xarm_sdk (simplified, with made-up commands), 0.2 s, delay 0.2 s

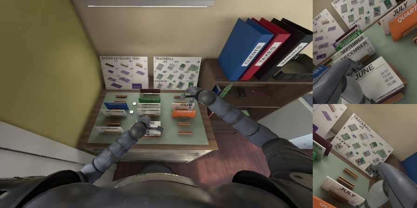R 559 -216 174, 17 0 -98, 98 -1 17, 96, tips 15 -12 123, 21 107 124, 4 105 125, -13 108 121, -27 102 103. L 403 53 58, -2 -7 -100, -100 3 2, 87, tips 15 6 124, 21 -97 125, 4 -96 125, -13 -95 121, -27 -93 107. Base. Head 0 54. Camera 123 0 716, 58 0 -81, 0 -100 0
right.set_servo_cartesian([558.9, -215.8, 174.5, 170.0, 0.1, 89.2])
right.set_gripper_position(850)
right.move_thumb(15.0, -12.4, 122.7)
right.move_index(20.9, 106.7, 123.7)
right.move_middle(4.1, 104.9, 124.7)
right.move_ring(-12.7, 107.7, 120.5)
right.move_little(-27.2, 102.5, 103.2)
left.set_servo_cartesian([402.7, 52.6, 57.8, 178.9, -4.3, -91.5])
left.set_gripper_position(770)
left.move_thumb(15.2, 5.6, 124.3)
left.move_index(21.2, -96.5, 125.3)
left.move_middle(4.0, -96.2, 125.2)
left.move_ring(-12.6, -95.0, 121.3)
left.move_little(-27.4, -93.5, 107.5)
base.move(0.0, 0.0, 0.0)
head.move(0.1, 54.4)

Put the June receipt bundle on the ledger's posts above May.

right.set_servo_cartesian([558.7, -215.8, 174.5, 170.0, 0.1, 89.2])
right.move_thumb(14.9, -18.7, 119.3)
right.move_index(20.9, 112.8, 120.2)
right.move_middle(4.2, 113.6, 121.0)
right.move_ring(-12.6, 114.1, 118.2)
right.move_little(-27.2, 107.9, 99.3)
left.set_servo_cartesian([402.3, 52.6, 41.7, 179.0, -4.3, -91.6])
left.set_gripper_position(644)
left.move_thumb(15.0, 2.6, 124.8)
left.move_index(21.2, -95.7, 125.3)
left.move_middle(4.0, -96.4, 125.2)
left.move_ring(-12.4, -92.8, 121.6)
left.move_little(-28.1, -93.3, 107.9)
